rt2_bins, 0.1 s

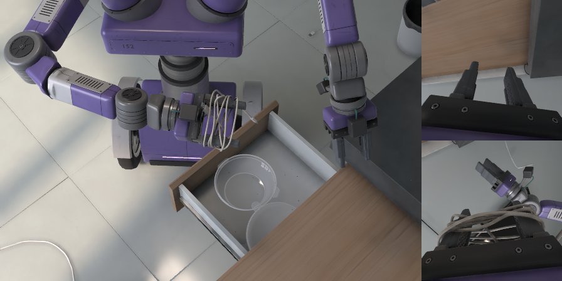R 507 184 415, 14 99 1, -94 13 30, 70. L 539 429 354, 43 20 -88, -33 94 5, 45. Camera 1111 191 1410, -49 -5 -87, -6 100 -3

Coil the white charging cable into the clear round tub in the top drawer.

0 128 128 128 128 128 128 58 127 128 128 127 128 128 132
